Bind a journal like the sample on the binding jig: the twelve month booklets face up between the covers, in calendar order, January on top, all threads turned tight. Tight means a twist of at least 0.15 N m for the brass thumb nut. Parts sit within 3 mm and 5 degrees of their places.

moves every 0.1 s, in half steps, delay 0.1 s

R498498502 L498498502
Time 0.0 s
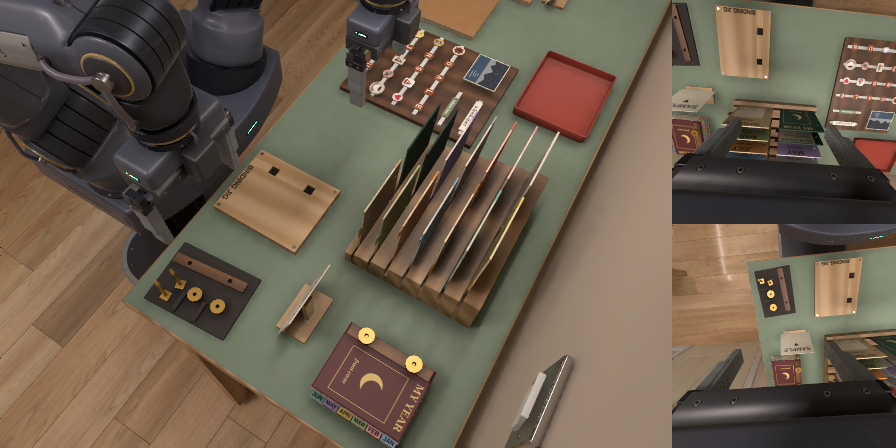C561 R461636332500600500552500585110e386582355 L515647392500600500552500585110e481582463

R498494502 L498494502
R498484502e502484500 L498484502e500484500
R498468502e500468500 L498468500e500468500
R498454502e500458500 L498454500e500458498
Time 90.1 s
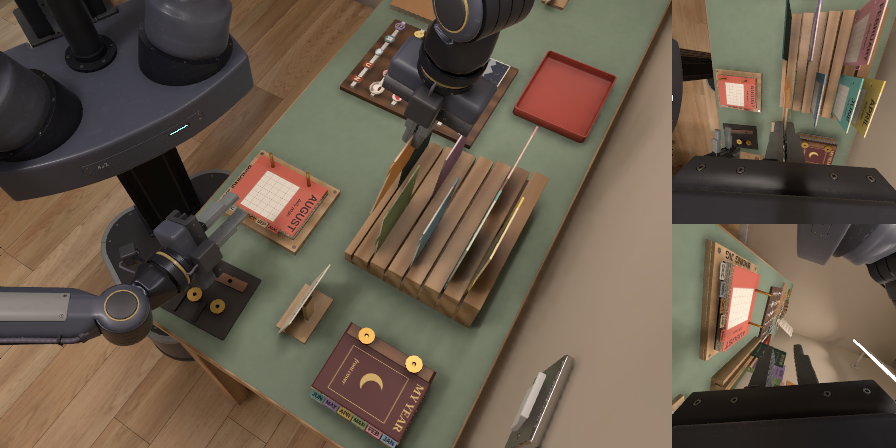C561 R462680359554513583472410532025e354655303 L522641358482598510583521449002e491567417

R497442484491494465500 L409546522521500535500
R495442485491496465500 L409546524521500535500
R495446487491496467500 L411546524521500535500
R496456491495496473500e499520506 L410544522521500533500
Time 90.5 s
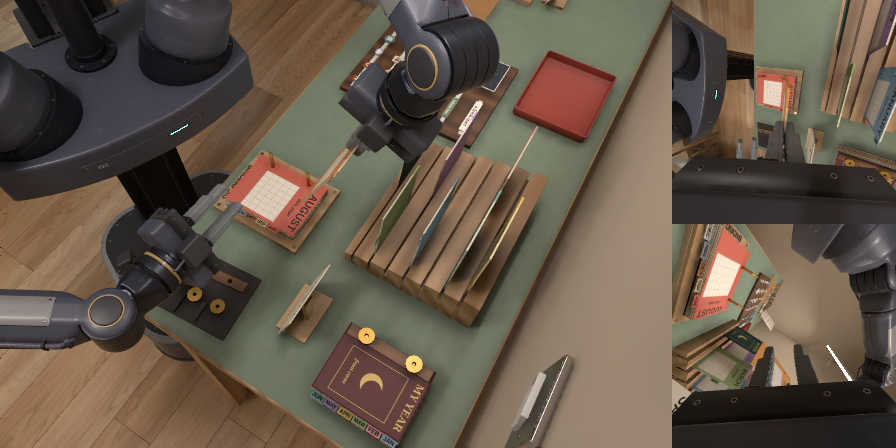C561 R461669355554504584450421536025e352657304 L504650362459588525575548454002e493570413

R498466492496498478500 L412542521521500533500
R497482496498500488500 L430532518516500528500
L450522514512498520500
R498498502 L471512508506498511500
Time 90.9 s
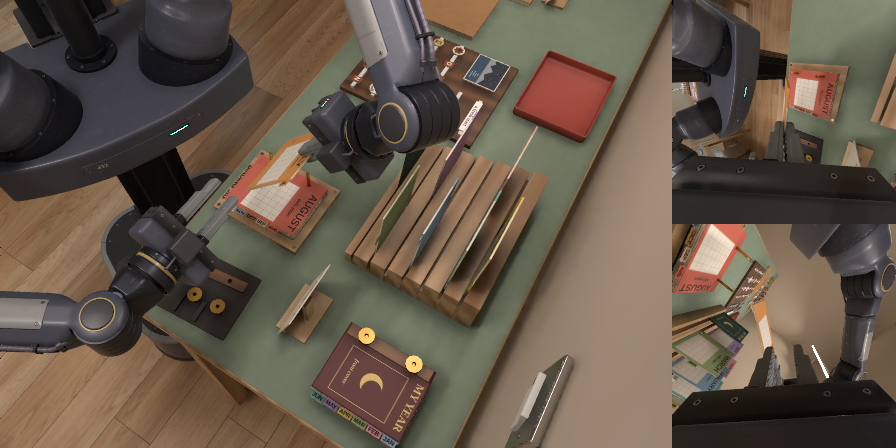C561 R461663354553500585440430537025e352660305 L488658366442573535562568462002e496575408

hold
hold
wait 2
R519514504
R536528509
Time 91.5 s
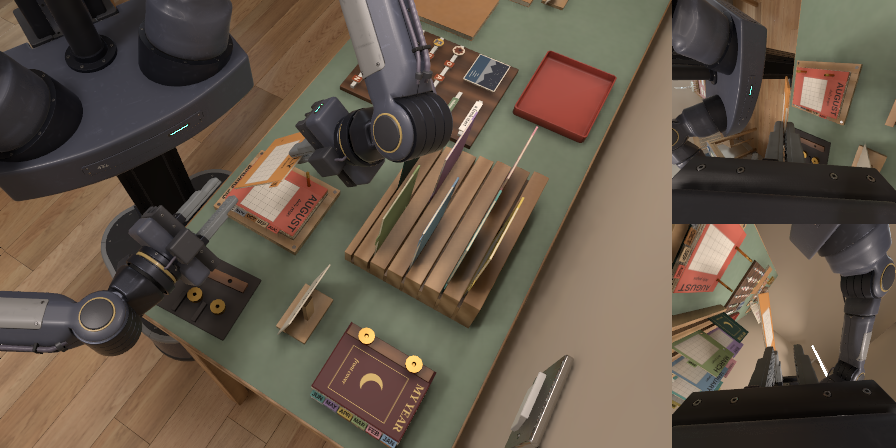C561 R461663354553500585440430537025e352660305 L486659366439571536560571463002e497576407

R548528527500498500500
R545516542
R536506548
R524502540
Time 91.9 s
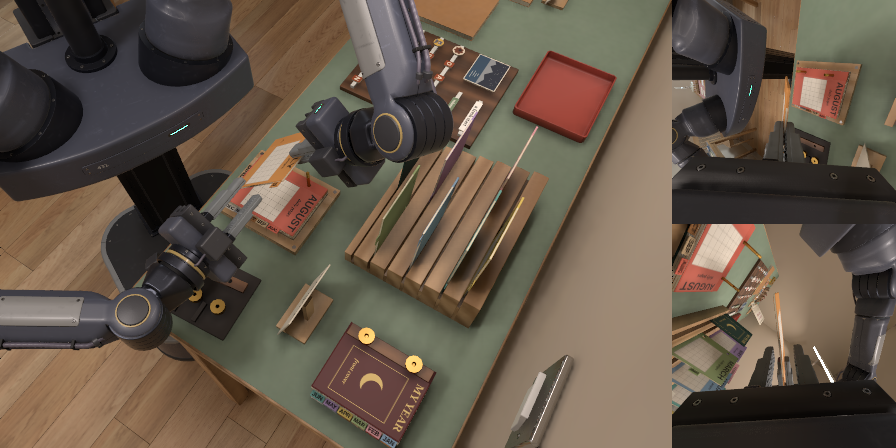C561 R470668358552500586439429536025e361663306 L486659366439571536560571463002e497576407

R513500524
hold
R498498502
R498498500500500500475
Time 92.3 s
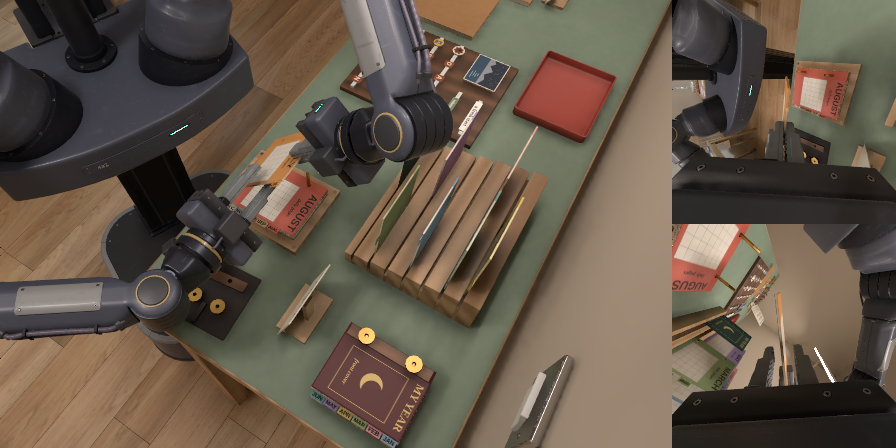C561 R473669364552500586439429537025e365664306 L486659366439571536560571463002e497576407

hold
hold
R498498502
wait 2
L500500502500500498516
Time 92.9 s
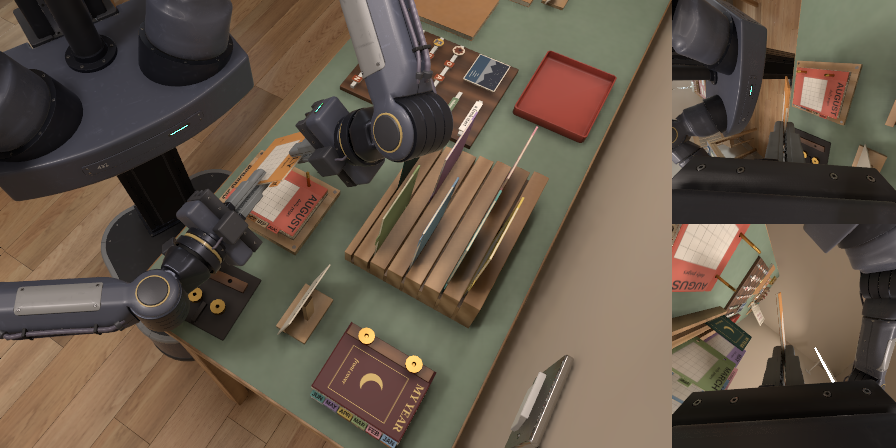C561 R473669364552500585439429537003e365663306 L485659366439570536560571463002e497576407

hold
hold
hold
L498498502500500500500
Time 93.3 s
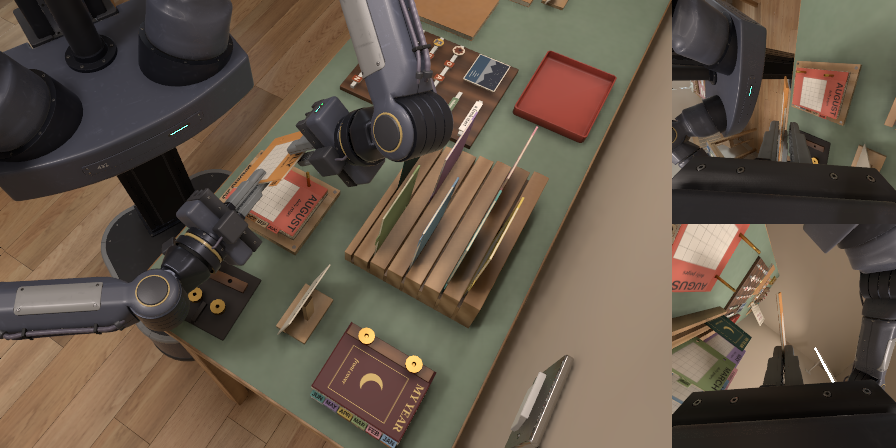C561 R473668364552500586439429537002e365663306 L486659366439571536560571463018e497576407

hold
R494504503 L502494500
R480522514500502502500 L518476488
R464542523503502506500 L537458479500500498500
R467542521507502517500 L554454475494500489500
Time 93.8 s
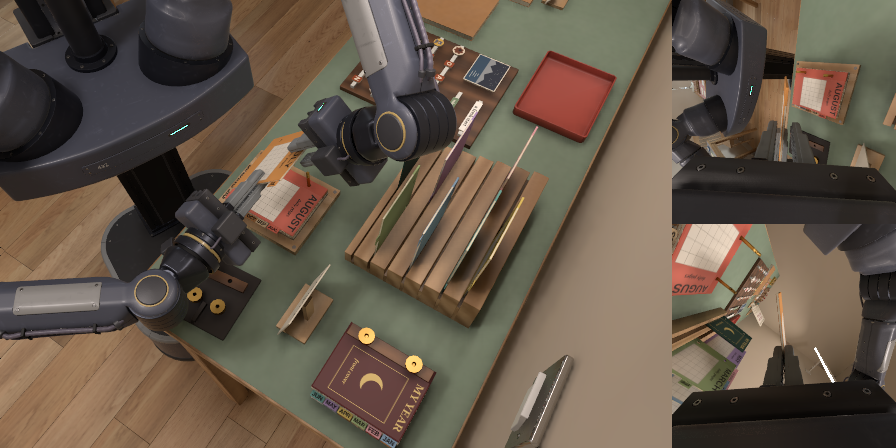C561 R472670365552500585440429537002e363664306 L487658366439571536560571463018e497577407

R482532514512502528500 L563462479486500478500
R494524509513502536500 L564476485480500469500
R495522507516502538500e505480493 L563488490479500465500
R495522507516502538500e505482493 L559492490479500465500
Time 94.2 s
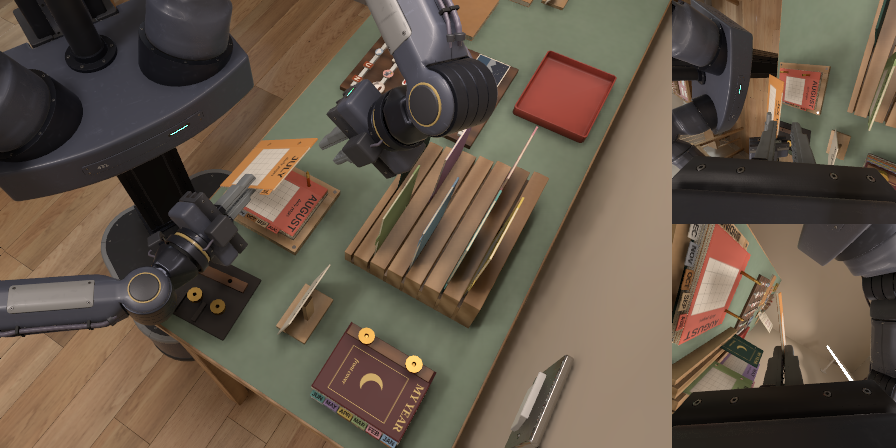C561 R467678368553503584454417532002e360664306 L500650361450581530569559458018e496574409

R495522507516502538500 L559492490479502465500
R495522507516502538500 L559490490479502463500
R493520505514502538500 L559490490479500465500
R493522507514502538500 L560488492479500465500
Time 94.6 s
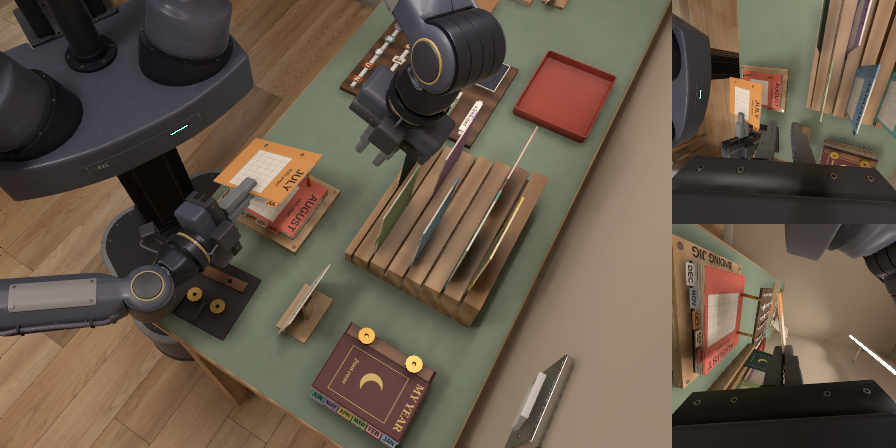C561 R467683369553508584480405522002e361659304 L513649359472595517580533450018e493569414

R495524507513502534500 L560488492479500465500
R497534505511502526500 L549490492482500471500
R496542503507502515500 L534492495488500480500
R496530503 L518494497494500489500
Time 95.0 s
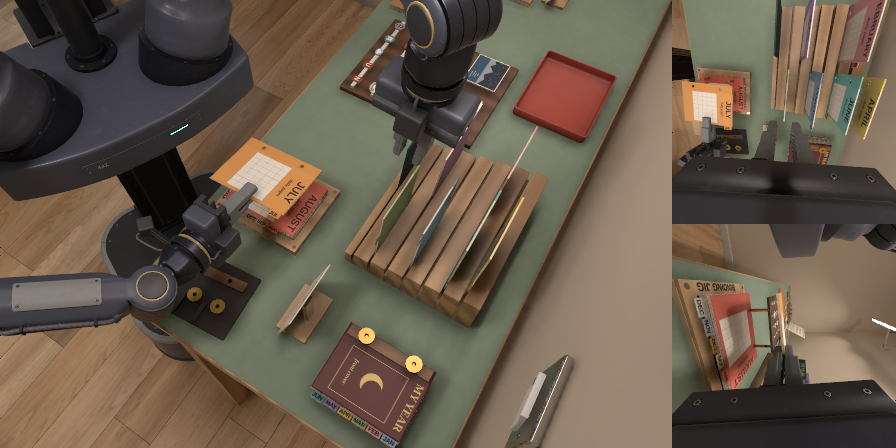C561 R466689370552514585504401513002e363655303 L525647357495600503585506448018e490565420

R498512502500500502500
hold
hold
R504500511 L522510489
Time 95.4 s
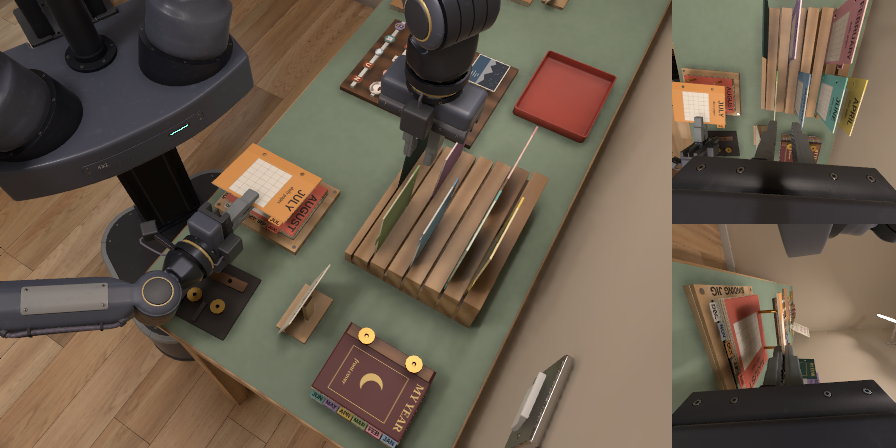C561 R466693370551514585507401512002e364657304 L527646356500600500585500448018e489564421

R510504518 L548522476500500502500
R512504518 L571534466503500504500
R506504511 L582540461503500504500
R501506506 L582544461503500504500
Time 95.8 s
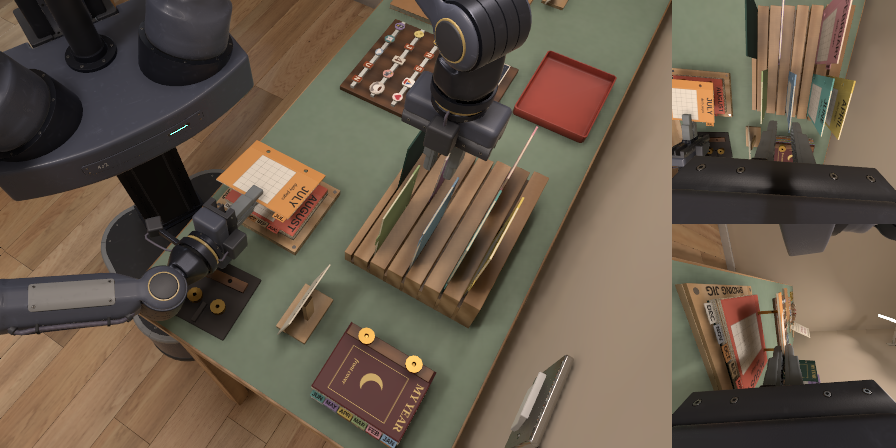C561 R467693373551514585507401512002e366658304 L536650352498600501585502448018e494571414

R499510504 L573550465501500504500
R498512502498500500500 L545560479500500502500
R498514502494500503500 L521570492
R498516502491500506500 L502564500
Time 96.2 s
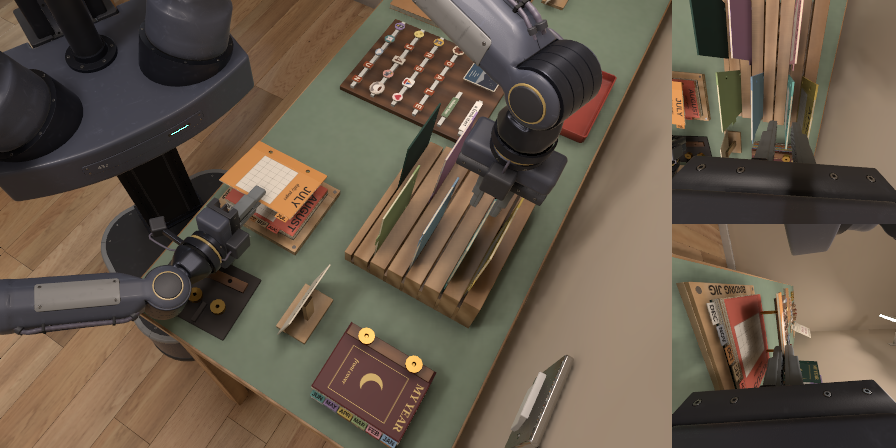C561 R468696373551514585507401512002e367659305 L551661345495600503585505448018e504588402

R498518502489500506500 L496554503
R498518502489500506500 L496530501
R498516502489500506500
R500510502
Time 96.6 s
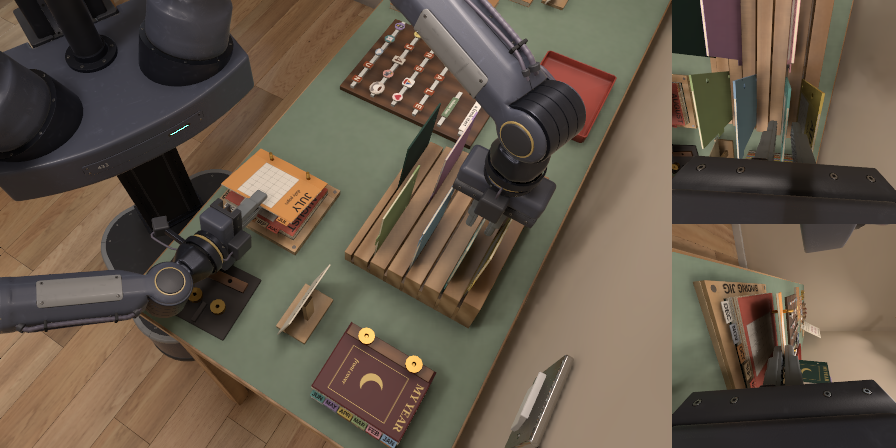C561 R468700373551523583512403519002e369656304 L552672344495600502585505448018e505592401

L498496502
hold
R498498500500500500526 L498498502500500500482
hold
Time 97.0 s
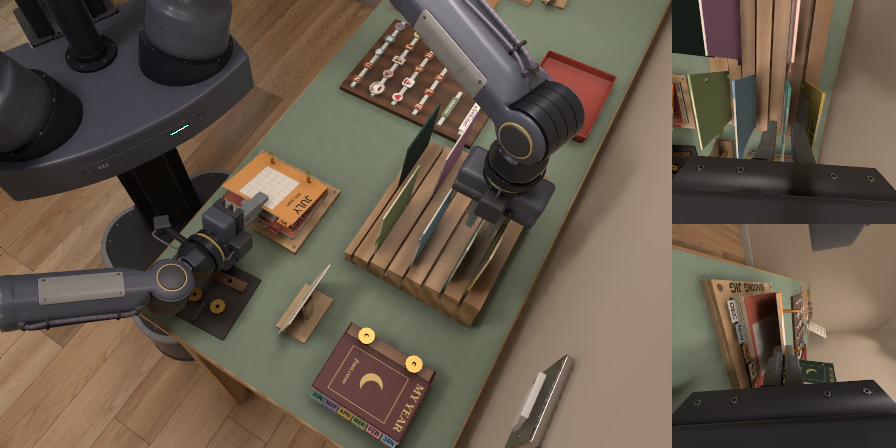C561 R468701374550526582513403522002e370654303 L552672344496600502585505448018e505591401

hold
R498498502
hold
hold
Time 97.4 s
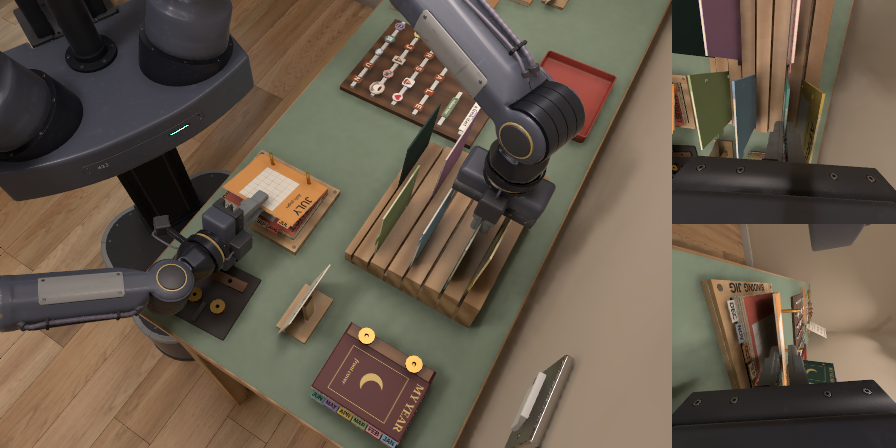C561 R468701374550526582513403522017e370654303 L552672344496600502585505448003e505592401

R496498499 L498492500
R486496482 L496468503498500498500
R475490464500500498500 L493438504497500496500
R471478455498500492500 L489412506497500494500
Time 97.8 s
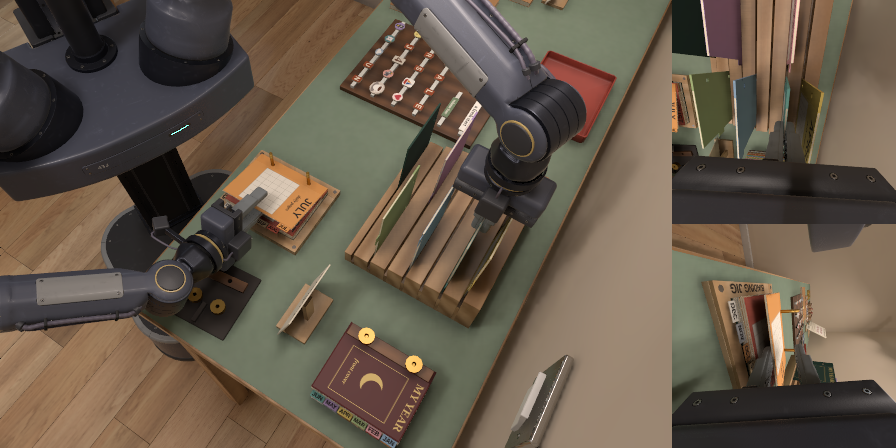C561 R467701372550526583513403522028e369653303 L552670345496600502585505448002e505590402

R473466456495498485497 L489398506496500493500
R483456467493496477497e462504501 L491390508496500493500
R493450477492496471500e470512504 L485390509497500494500
R497450486494496469500 L466406515500500502500
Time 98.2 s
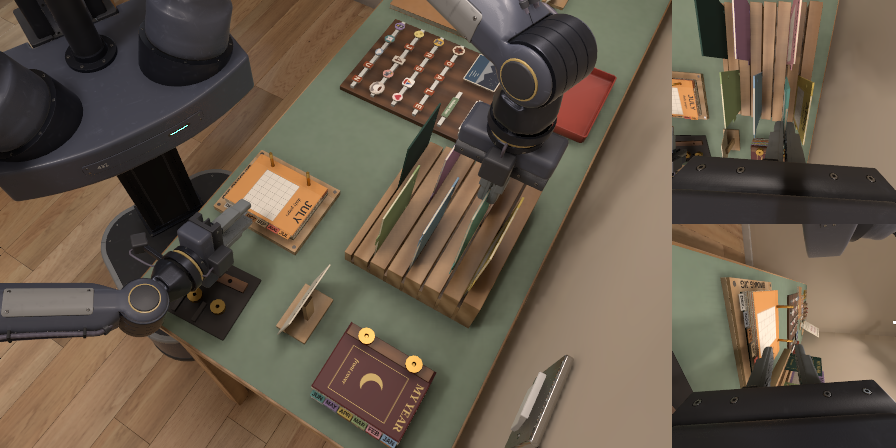C561 R462695363552523582504403525025e360651302 L550650345501600499585499448002e500580406

R497452486492496469500 L441430524506500511500
R497450486491496467500 L418472528514500522500
R497448486491496467500 L403516533518500529500
R497450486494496469500 L399542534521500533500
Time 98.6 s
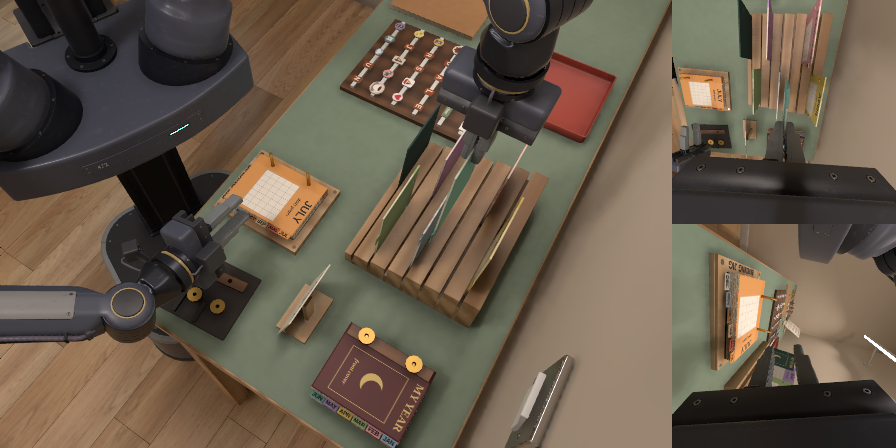C561 R462684360554516583481407530025e355654303 L539636349494600503585506448002e495573410

R495448487492496469500 L397546537521500533500
R495450487492496469500 L399544534521500533500
R495450487492496469500 L399544534521500533500
R498452488494496469500 L401544534519500533500
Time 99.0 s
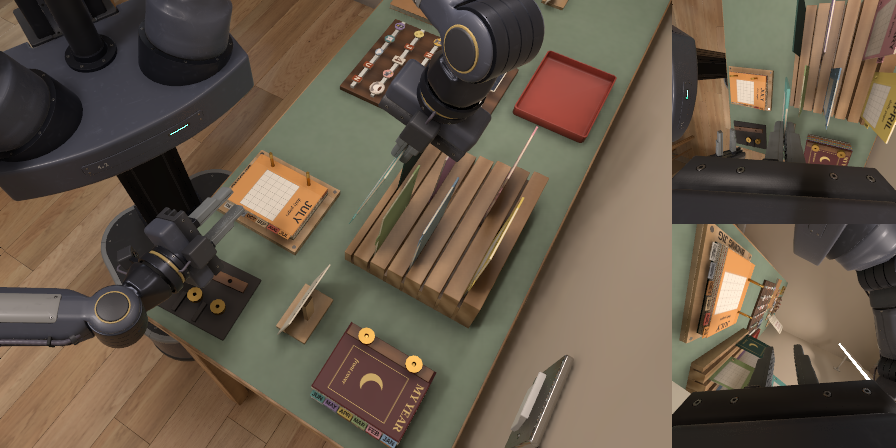C561 R461674357554508584460415535025e352655304 L518645356472594517580533451002e494572411

R498452488494496471500 L399544534519500535500
R496462491495496476500 L405540533521500533500
R496472493497498482500 L407540533520500531500
R498486498 L422532528515500526500
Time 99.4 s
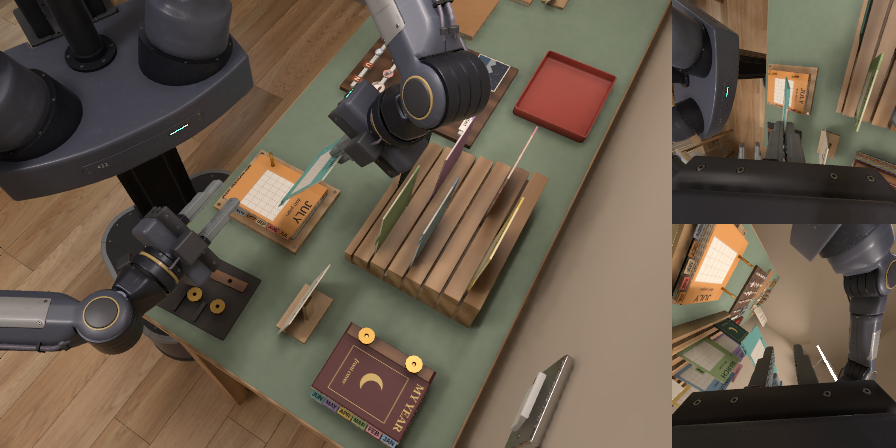C561 R461665354552501585442427537025e352658304 L498654363451582530570557457002e496574410

R498494502 L445522519510498518500
L468512512506498511500
L489502506503500504500
hold
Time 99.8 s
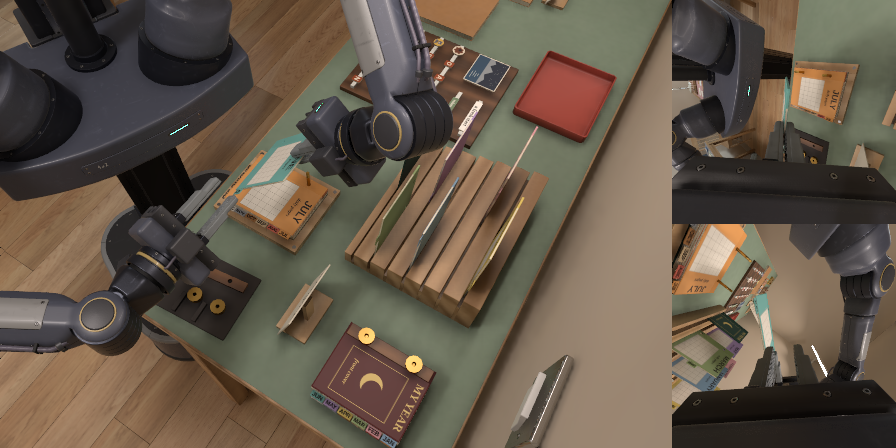C561 R461663354552500585440429537025e352658305 L486660366440571536561570463002e497576408

hold
hold
hold
R519514502498498498500
R538528507
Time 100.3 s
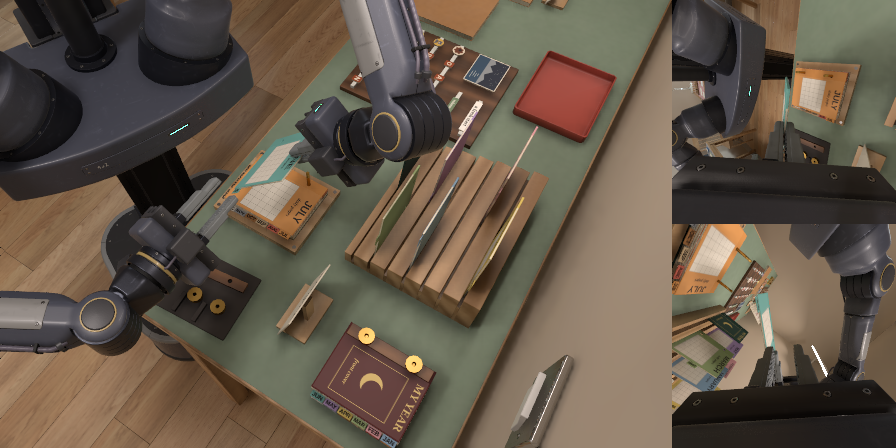C561 R461663354552500585440429537025e352658305 L486660367440571537561570463002e497576408

R548526527
R545516544
R536508548e538514505
R525502542e527512505
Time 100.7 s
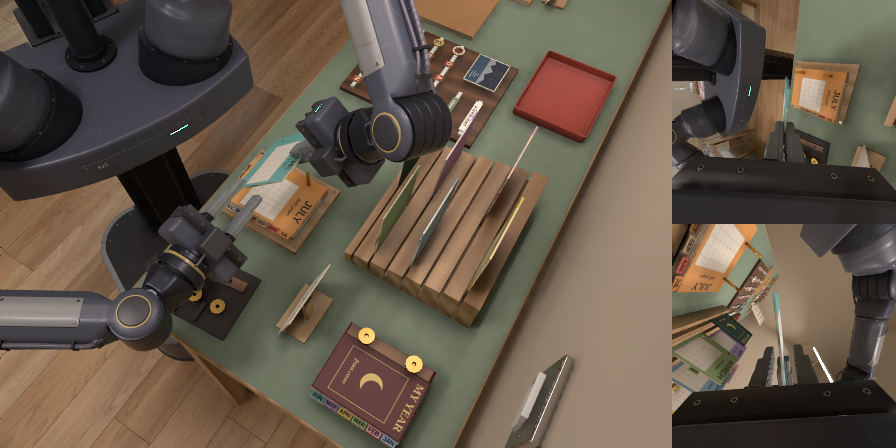C561 R470668358551500586439430537025e361661305 L486660367440571537561570463002e497576408

R513498524e513508504
hold
hold
R498500500500500500475
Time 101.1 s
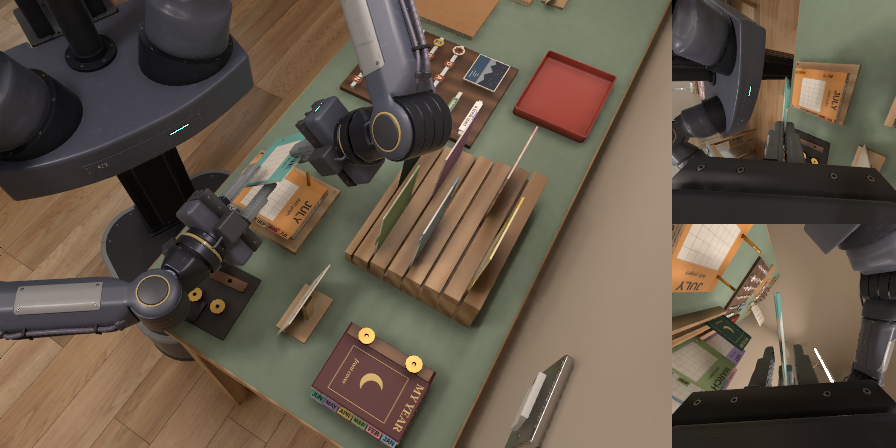C561 R473668364552500586439430537025e365663306 L486659367440571537561570463002e497576408

hold
hold
hold
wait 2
L500500500500500500516
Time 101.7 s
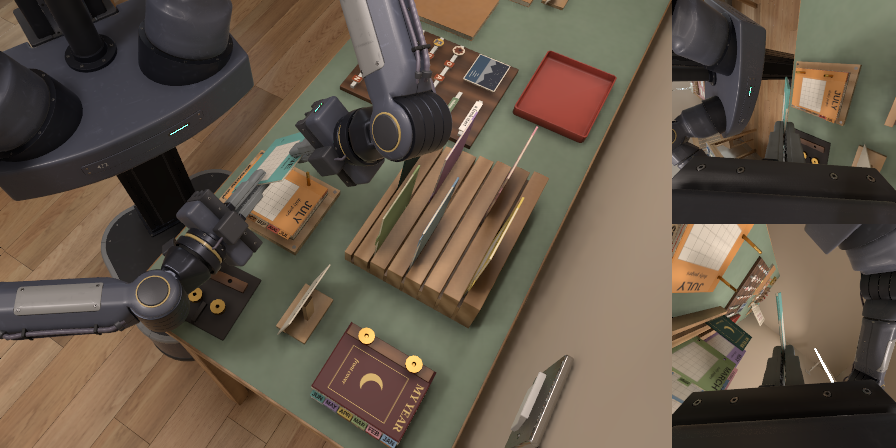C561 R473669363552500586439430537003e365663306 L486659367440571537560571463002e497576408

hold
R498498502500500500500
hold
R498498502
